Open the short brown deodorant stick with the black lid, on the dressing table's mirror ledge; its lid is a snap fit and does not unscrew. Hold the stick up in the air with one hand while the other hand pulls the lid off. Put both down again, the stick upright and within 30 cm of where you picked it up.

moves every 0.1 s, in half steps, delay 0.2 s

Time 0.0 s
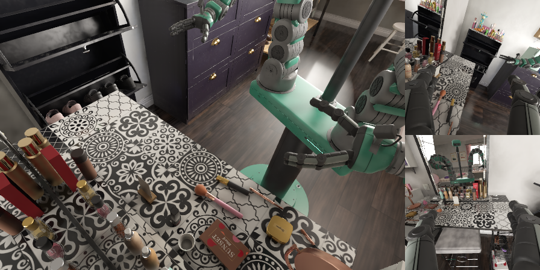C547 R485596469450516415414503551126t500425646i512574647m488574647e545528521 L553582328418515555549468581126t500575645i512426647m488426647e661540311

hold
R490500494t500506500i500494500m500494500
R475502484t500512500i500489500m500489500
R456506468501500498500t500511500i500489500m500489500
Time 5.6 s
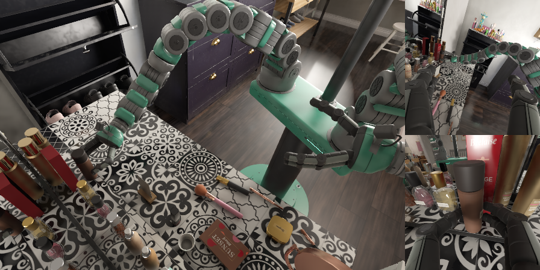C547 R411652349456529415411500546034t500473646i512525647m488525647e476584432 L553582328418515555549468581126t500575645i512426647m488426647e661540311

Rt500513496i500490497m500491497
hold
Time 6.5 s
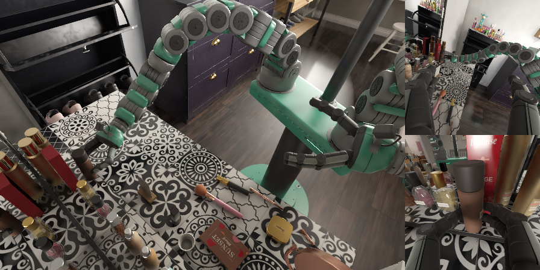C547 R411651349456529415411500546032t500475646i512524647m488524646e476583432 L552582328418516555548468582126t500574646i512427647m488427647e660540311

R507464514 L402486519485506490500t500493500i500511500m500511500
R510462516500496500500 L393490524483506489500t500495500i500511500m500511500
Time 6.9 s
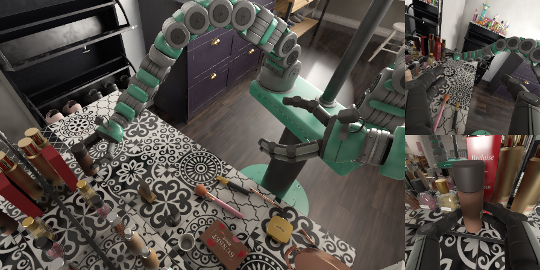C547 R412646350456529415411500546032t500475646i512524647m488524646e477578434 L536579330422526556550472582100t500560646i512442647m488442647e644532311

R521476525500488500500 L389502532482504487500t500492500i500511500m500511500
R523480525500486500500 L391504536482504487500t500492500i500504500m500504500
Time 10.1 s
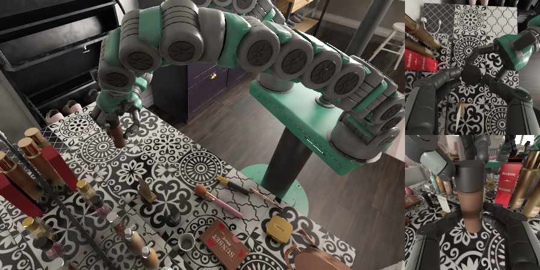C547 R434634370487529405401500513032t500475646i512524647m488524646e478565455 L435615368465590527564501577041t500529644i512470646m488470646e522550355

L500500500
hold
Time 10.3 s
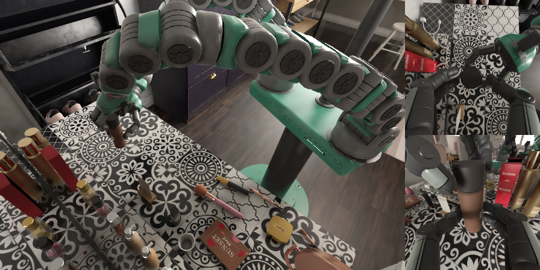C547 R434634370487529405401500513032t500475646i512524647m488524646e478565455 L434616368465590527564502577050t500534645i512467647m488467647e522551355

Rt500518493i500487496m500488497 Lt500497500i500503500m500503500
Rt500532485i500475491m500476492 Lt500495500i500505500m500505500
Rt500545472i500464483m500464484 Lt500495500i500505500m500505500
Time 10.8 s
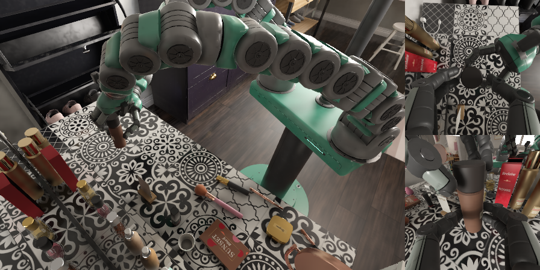C547 R434634370487529405401500513031t500476645i512524646m488523646e478565455 L434616368465590527564502577047t500533646i512469647m488469647e522550355

Rt500544471 Lt500494500i500505500m500505500
Lt500494500i500505500m500505500
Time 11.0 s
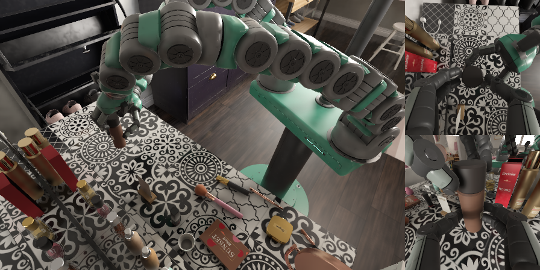C547 R434634370487529405401500513029t500477645i512524646m488523646e478565455 L434616368465590527564502577041t500530646i512471647m488471647e522550355

Lt500497500i500505500m500505500
Lt500500499i500501500m500505500
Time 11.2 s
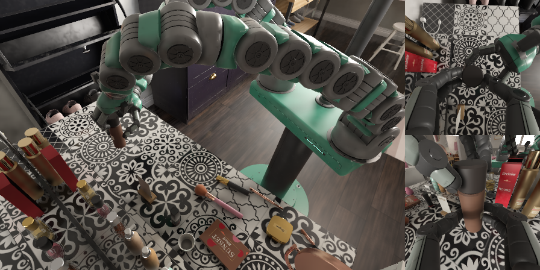C547 R434634370487529405401500513029t500477644i512524646m488523646e478565455 L434616368465590527564502577035t500526646i512474647m488474647e522550355

Lt500490497i500507498m500506498
Lt500471488i500521493m500519493
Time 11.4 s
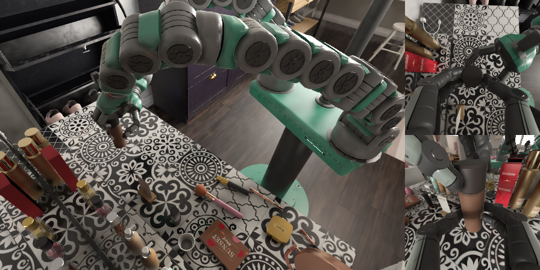C547 R433634370487529405401500513029t500477644i512524646m488523646e478565455 L434616368465590527564502577032t500525646i512475647m488477647e522550355

Lt500457475i500533485m500531485
Lt500455470i500538481m500536482
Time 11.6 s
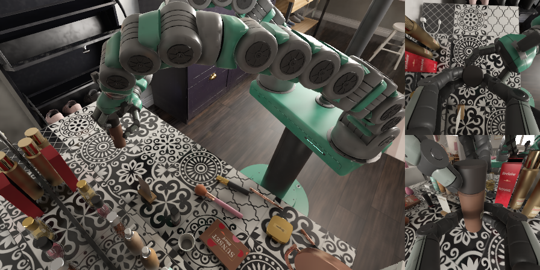C547 R434634370487529405401500513029t500477644i512524646m488523646e478565455 L434616368465590527564502577031t500525646i512476647m488478647e522550355

L500498500t500456470m500536481
L500494500i500539480
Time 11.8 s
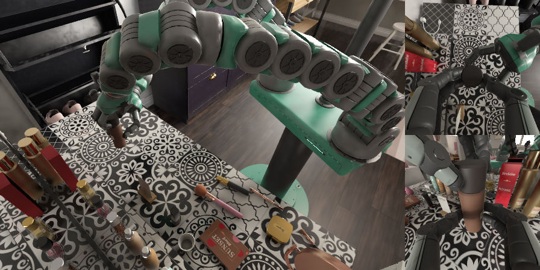C547 R433634370487529405401500513029t500477644i512524646m488523646e478565455 L434616368465590527564502577028t500522645i512476647m488478646e522550355

L500488500t500457471
L500484500
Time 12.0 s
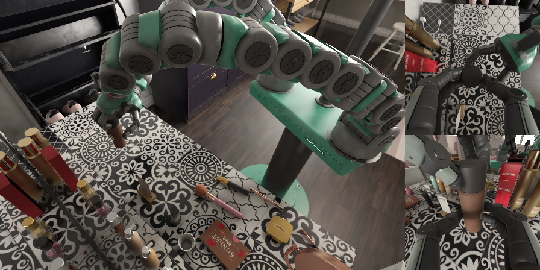C547 R433634370487529405401501513029t500477644i512524646m488523646e478565455 L434616368465590527564502577027t500521644i512476647m488478646e522550355

L500480500
L500474500
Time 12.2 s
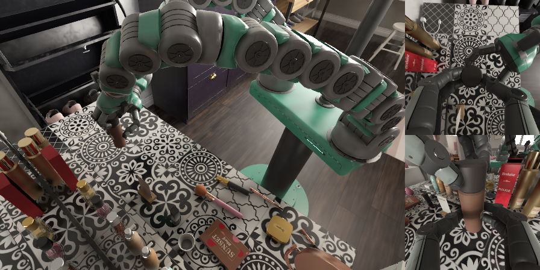C547 R433634370487529405401500513029t500477644i512524646m488523646e478564455 L434616368465590527564502577027t500521644i512476647m488479646e522550355

L500478500
L500478500
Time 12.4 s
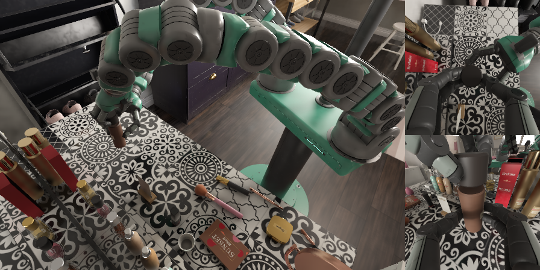C547 R434634370487529405401500513029t500477644i512524646m488523646e478565455 L434613368465590527564502577027t500521644i512476647m488478646e522550355

L500486500
hold
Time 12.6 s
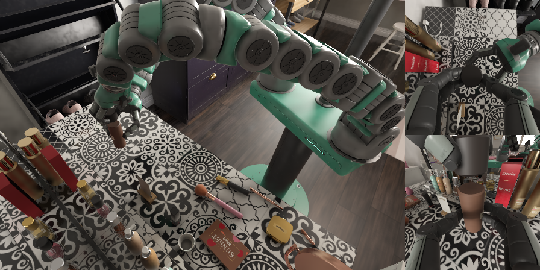C547 R434634370487529405401500513029t500477644i512524646m488523646e478565455 L434611368465590527564502577027t500521644i512476647m488478646e522549355

hold
R499504502t500542474i500464483m500465483 L518498500500498500500t500459474i500537482m500535483
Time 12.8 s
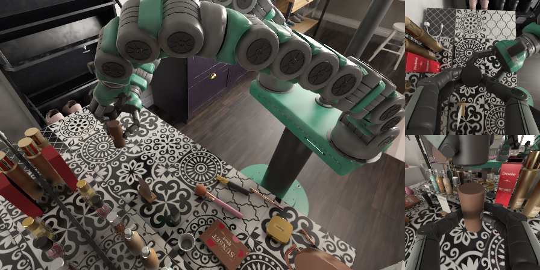C547 R434634370487529405401500513029t500477644i512524646m488523646e478565455 L434609368465590527564502577027t500521644i512476647m488478646e522549355

R496510502t500538479i500468486m500469487 L538496498500494500500t500463479i500533485m500531486
R495516503t500533484i500472489m500473490 L557500498500492500500t500468484i500529488m500526489
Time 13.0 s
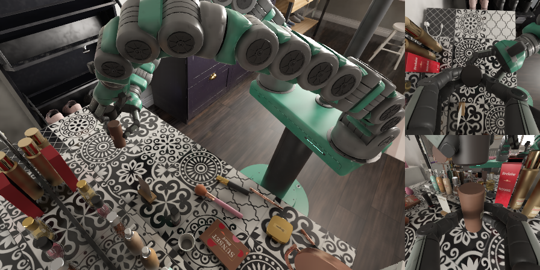C547 R434634370487529405401500513029t500477644i512524646m488523646e478565455 L434609368465590527564502577027t500521644i512476647m488478646e522549355

R495518503t500527488i500477492m500478492 L566510496501490498500t500473488i500524491m500522491
R496522505502502501500t500525490i500479493m500479493 L572524496501488498500t500476490i500522492m500520492
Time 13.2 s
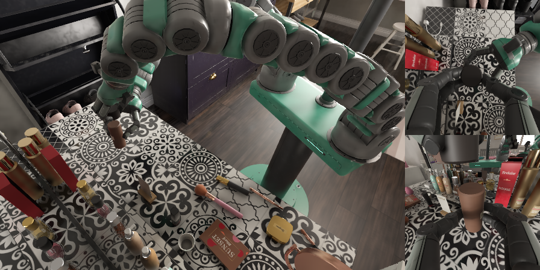C547 R433635370488529405401500513029t500477644i512524646m488523646e477566455 L438609368464589526563502578027t500521644i512476647m488478646e526544356

R496524502t500523491m500481494 L575542495500486497500t500477491m500519493
R496526502t500522492i500481494m500482495 L575558495500484497500t500479492i500520493m500517494
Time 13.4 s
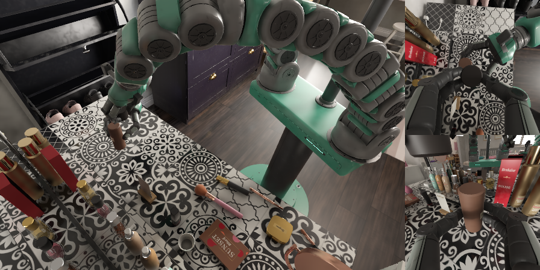C547 R433637370488529405401500513030t500477645i512524647m488523646e476567455 L444610368463589526560502580027t500522645i512476647m488478646e532537358

R496528502t500521492i500482494m500483495 L569572496498484499500t500479492
R496530502501500498500 L562590498500482497500t500480493i500519494m500516495
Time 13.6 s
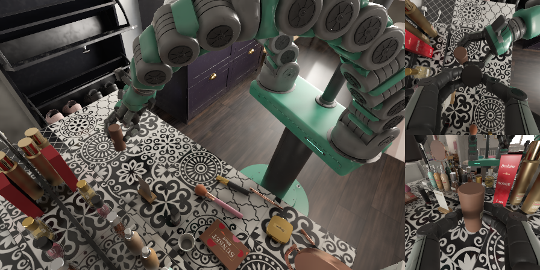C547 R432640371487530405401500514030t500476645i512524647m488523647e475569455 L452614367462589524556501583028t500522645i512476647m488478646e538533360

R497530503503500500500i500483495m500484495 L551598499500482497500i500518494e512524520
R497532503t500520493 L543604499500482497500m500515495
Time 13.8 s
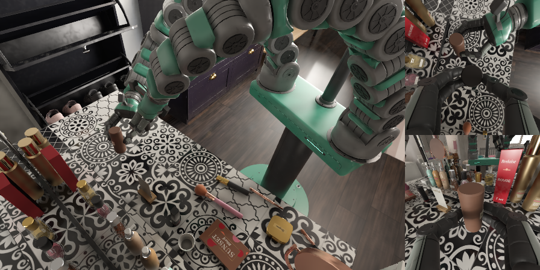C547 R432643371487530405401500514031t500476645i512524647m488523647e474572455 L459621367461589522551501586028t500523645i512476647m488478646e543532362

R499534502 L534608497500482497500
R500534500 L524604499500484497500t500480493
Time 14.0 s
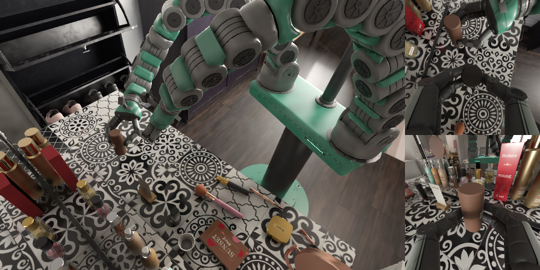C547 R431646371487531406401500513031t500476645i512524647m488523647e473574455 L465631367460589520545500589028t500523645i512476647m488478646e545534364

R500528500501500498500m500485495 L517594499498486499500
R500520500i500484495 L507572501498488499500
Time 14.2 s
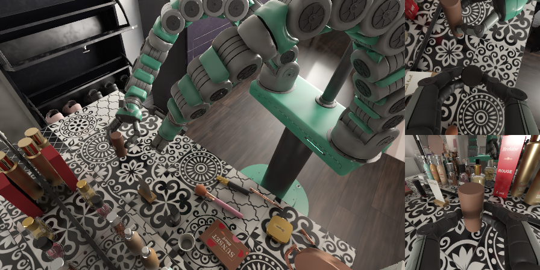C547 R431649371487531406401500514031t500476645i512524647m488523647e472577455 L469642366459590517539500592028t500523645i512476647m488478646e544538364

R500514500 L504552501500490500500
R500510500 L503536503
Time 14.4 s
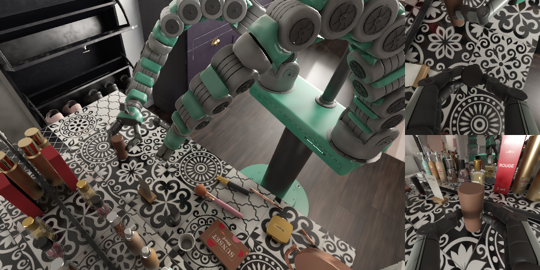C547 R431653371487531406401500514031t500476645i512524647m488523647e471579455 L470653366459590515535500594028t500523645i512476647m488478646e541544364

R500510500 L500522500
R500510500 L498514499
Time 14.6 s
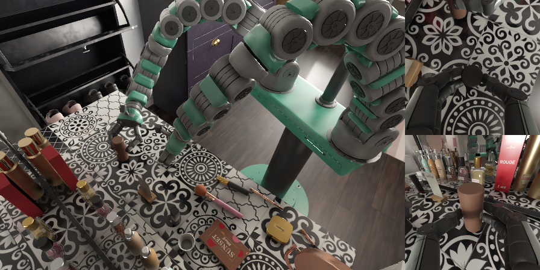C547 R431654371487532406401500514031t500476645i512524647m488523647e471580455 L471659366459590514531499595028t500523645i512476647m488478646e540548364

R500510500 L500510500
R500508500 L500508500
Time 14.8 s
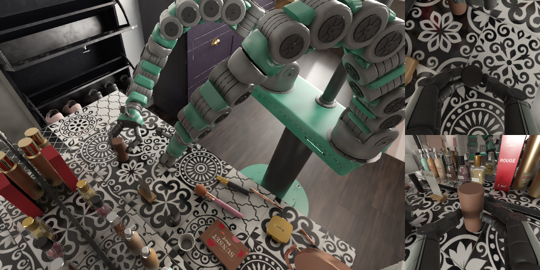C547 R431655371487532406401500514031t500476645i512524647m488523647e471581455 L471661366459590514530500595028t500523645i512476647m488478646e539549363

hold
hold
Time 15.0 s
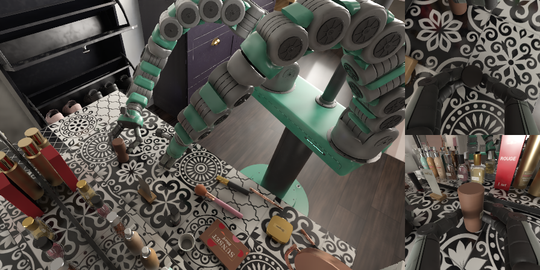C547 R431656371487532406401500514031t500476645i512524647m488523647e470582455 L471662366459590514530500595028t500523645i512476647m488478646e539550363

R502500501t500518494i500485496m500486496 L500500500498498499500t500483494i500516495m500513496
Rt500508498i500493499m500494499 Lt500492497i500507498m500506498
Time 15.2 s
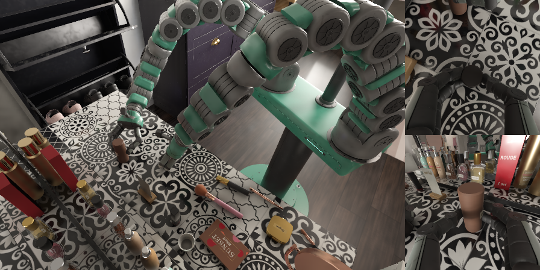C547 R431657371487531406401500514031t500476645i512524647m488523647e470582455 L471663366459590514530500595028t500523645i512476647m488478646e539550362

Rt500499500i500501500m500501500 L500500500500500500500t500501500i500499500m500499500
hold
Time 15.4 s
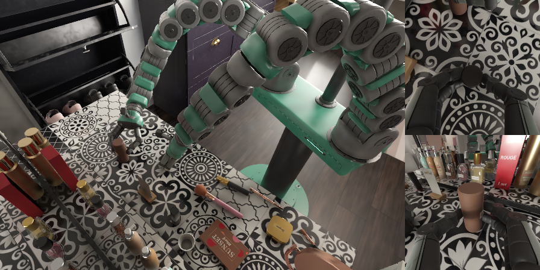C547 R431657371487532406401500514031t500476645i512524647m488523647e470582455 L471663366459590513530500595029t500523645i512476647m488478646e538550363

Rt500499500i500502500m500502500 Lt500501500i500498500m500498500
Rt500498500i500502500m500502500 Lt500502500i500498500m500498500
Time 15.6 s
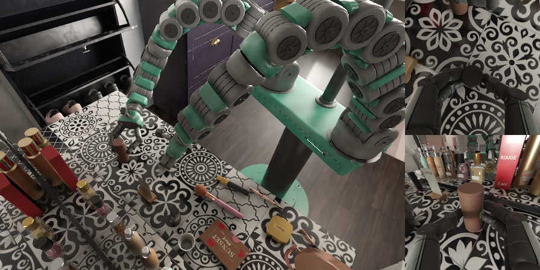C547 R431657371487532406401500514033t500474646i512525647m488524647e470582455 L471663366459590513530500595030t500524645i512476647m488478646e538550363

R500498503t500497500i500504500m500504500 L502498501t500504500i500496500m500496500
R500498506t500491500i500509500m500509500 L503494500t500510500i500491500m500491500
